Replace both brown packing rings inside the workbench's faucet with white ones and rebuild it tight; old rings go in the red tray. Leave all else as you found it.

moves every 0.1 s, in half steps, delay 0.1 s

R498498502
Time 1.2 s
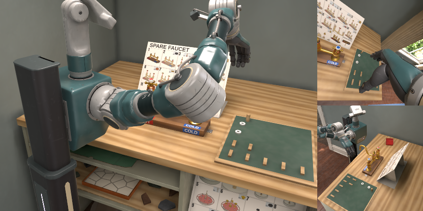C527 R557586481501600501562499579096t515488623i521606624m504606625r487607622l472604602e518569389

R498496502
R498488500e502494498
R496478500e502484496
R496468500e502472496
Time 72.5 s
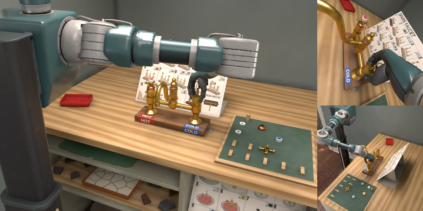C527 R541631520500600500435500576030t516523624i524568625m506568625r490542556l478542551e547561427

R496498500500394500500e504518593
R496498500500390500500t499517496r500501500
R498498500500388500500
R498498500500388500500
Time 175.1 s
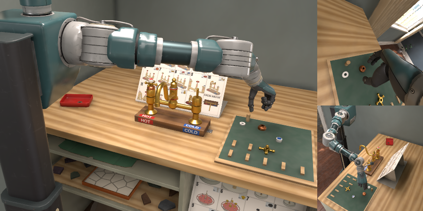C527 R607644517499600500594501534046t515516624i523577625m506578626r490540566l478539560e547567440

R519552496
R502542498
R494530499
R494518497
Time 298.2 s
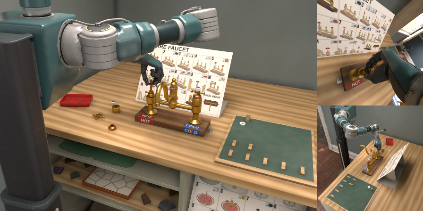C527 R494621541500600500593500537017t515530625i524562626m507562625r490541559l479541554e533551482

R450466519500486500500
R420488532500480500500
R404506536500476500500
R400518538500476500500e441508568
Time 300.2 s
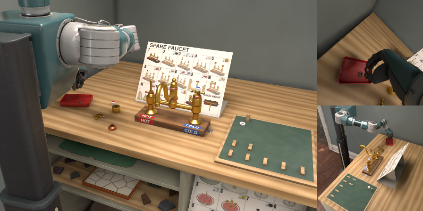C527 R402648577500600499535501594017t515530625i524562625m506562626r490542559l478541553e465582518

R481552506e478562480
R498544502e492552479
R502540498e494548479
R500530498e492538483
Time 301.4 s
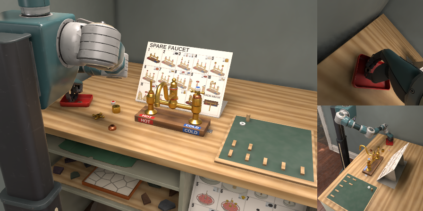C527 R398663579500600500531500595014t515532625i524560625m507562625r490542559l478541553e461597512

Rt500497500i500502500m499502500
Rt500497500i500503500m500503500
Rt500496500i500503500m500503500
Rt500496500i500504500m500504500r500500501l500500501
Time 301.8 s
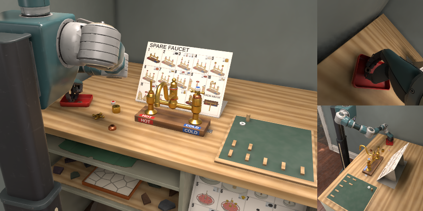C527 R398663579500600500531500595019t515529625i524563625m506564625r490542559l478541553e461597512

Ri500504500m500504500r500499503l501499502
Rr500498503l501499504
Rm500501500r500498503l501499504
Rr500499503l500499504
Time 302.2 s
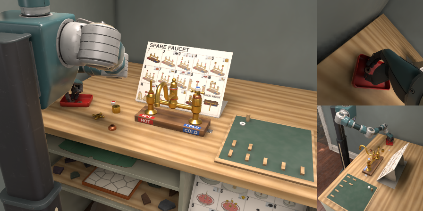C527 R398663579500600500531500595027t515526625i524567625m506568625r490540562l479540556e461597512

R500492498l500500502
R500482498r500500502
R500470498
R500462498r500501501l501500501
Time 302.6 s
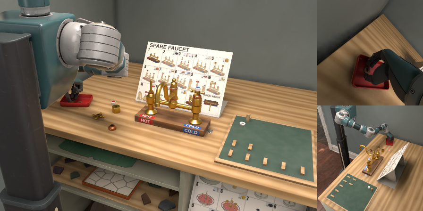C527 R398661579500600500531500595027t515526625i524567625m506568625r490539564l478539559e461597512

R500462498r500501501
R500466498
R500476498
hold
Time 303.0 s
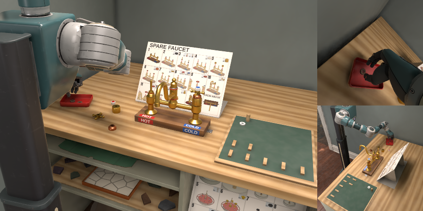C527 R398653579500600500531500595027t515526625i524567625m506568625r490540566l479539560e463594514

hold
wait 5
Rt500499500i500503501m500499500
Rt499491502i498512503m499491494
Rt500478501i497525502m499478477
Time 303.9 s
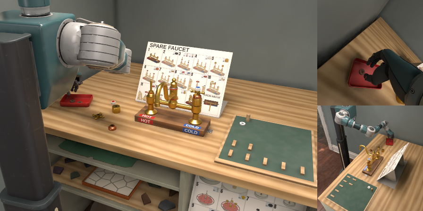C527 R398653579500600500531500595028t515525625i524569626m506567625r490540566l479539560e463594514

Rt500469499i494530499m500478462
Rt500471497i494525496m501489461
Rt500482497i494514496m501497473
Rm500500488
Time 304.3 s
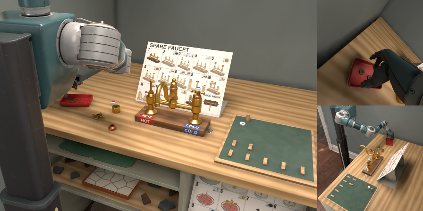C527 R398653579500600500531500595067t515492624i518602625m506545582r490540566l479539560e463594514

Rm500499495
hold
hold
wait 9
R504480496500502500500t500505501i500488502e504484500
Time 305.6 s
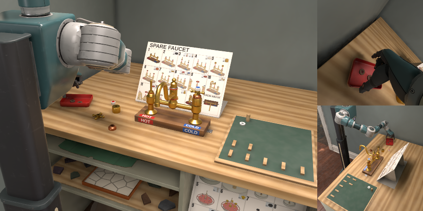C527 R398653579500600500531500595072t515488623i515606623m506544574r490540566l479539560e463594514

R515458495500506500500t500511501i500483499e516474504
R541440492500508500500t500513501i500484496
R570436489500512500500t500511499i500488488
R592440488500514500500t500511493i501488485
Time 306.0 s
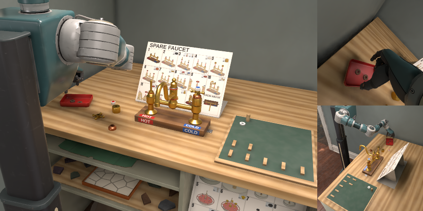C527 R404643578500600500535500594051t515500624i515587621m506544574r490540566l479539560e471589515

R600450486500514500500t500512485i501489488e585478491
R604460485498512500500t501511484i501491494
R606466483498512500500t501509489i500498499
R609472481498514498500t500503498i500499500
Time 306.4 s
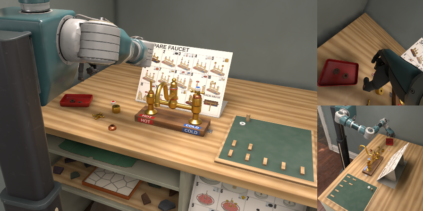C527 R426633575499600500544500590029t516515609i516573608m506544574r490540566l479539560e491585511

R609476481500514498500t500502500i501497499m500500498r500500499l500500498e584486467
R607482479500514500500t500502499i500498500m500500501r500500501l500499500e582484462
R607484479498514500500m500500501r500500501l500499500e579486456
R607486479498512498500t501504499r500500501l500500501e573488451
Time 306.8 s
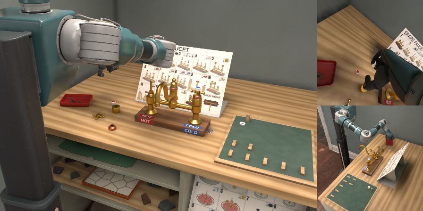C527 R447629572499600500552500585024t516518608i517571607m506544573r490540565l479539559e504583505

R607488477500512498500t500502499i500498499m500500499r500500499l500501500e572488447
R607492475500514500500i500500499m501500500r500501500e568488443
R607492473500514500500t500501500i500501500e565488438
R607494473498514500500i500501501m500500501e559486438
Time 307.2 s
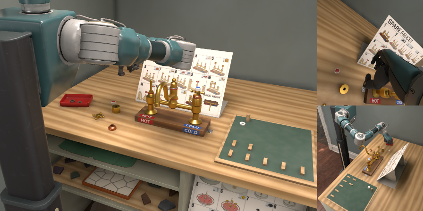C527 R473626567500600500561500579021t516521606i517571607m506544574r490540566l478539559e523580491

R608496471498514500500
R606498471500512500500r500499500
R606500469500512498500
R606500469500514498500e541484432
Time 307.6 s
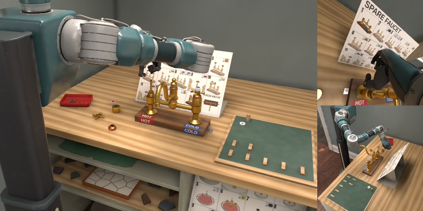C527 R497626561499600500568500573021t517522607i517572608m506544575r490540566l478539560e534577476

R604504467500514500500e537478434
R604506467500514500500
R604506465500514500500
R604506463500514500500
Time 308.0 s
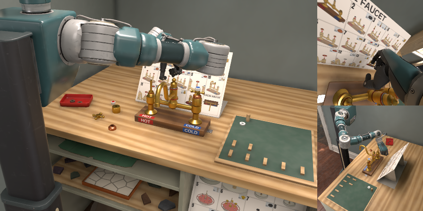C527 R517627555499600500575500567021t517522607i517572608m506544575r490540566l478539560e540574465

R604510463500514498500
R602512462500512498500
R601514460500512500500
R601516458500514500500
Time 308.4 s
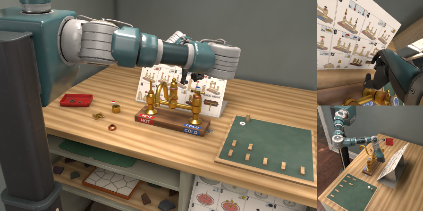C527 R540629547500600500581500559021t517522607i517572608m506544575r490540566l478539560e544572453

R601520458500514500500e508482461
R599522458500514498500e506486466
R599524458500514498500
R595534456500512500500
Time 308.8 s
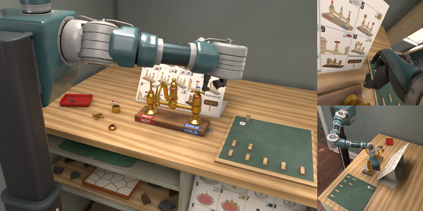C527 R565634537500600500587500549021t517522607i517572608m506544575r490540566l478539560e546569442

R593538457502512500500
R589548457500514498500
R580558462500514498500
R559566472500512498500
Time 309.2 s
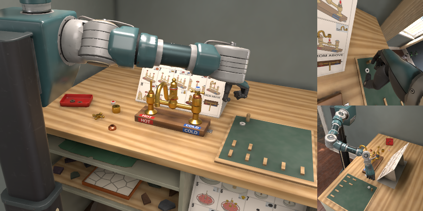C527 R586644528499600499591501541021t517522607i517572608m506544575r490540566l478539560e546571440

R536570482500510498500
R513560489500506498500
R500546496
R496530498e496510516
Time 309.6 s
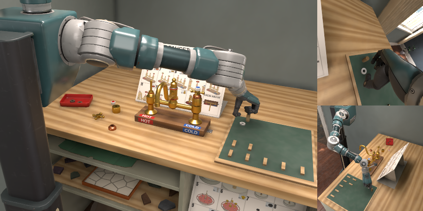C527 R593656525500600499593501536021t517522607i517572608m506544575r490540566l478539560e545575443

R496520498
hold
hold
hold
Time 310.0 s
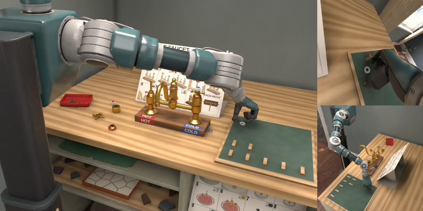C527 R593661525500600500594500535021t517522607i517572608m506544575r490540566l478539560e544577445

hold
hold
R496498500
hold
R496496500
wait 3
R498502498
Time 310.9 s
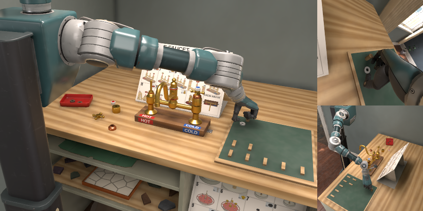C527 R593661525500600500594500535021t517522607i517572608m506544575r490540566l478539560e544577445

R500504496
R500506496
R498506498
R496508498
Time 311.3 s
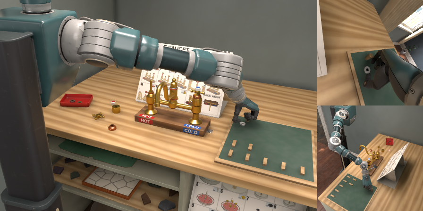C527 R594662525500600500594500535021t517522607i517572608m506544575r490540566l478539560e544577445

R496508498
R496508498
R496506500
R498506500
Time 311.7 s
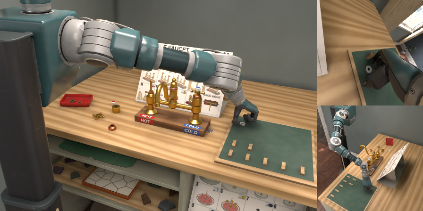C527 R593665525500600500593500535021t517522607i517572608m506544575r490540566l478539560e544578446

R498506498
R498506498
R496504498
R496504500
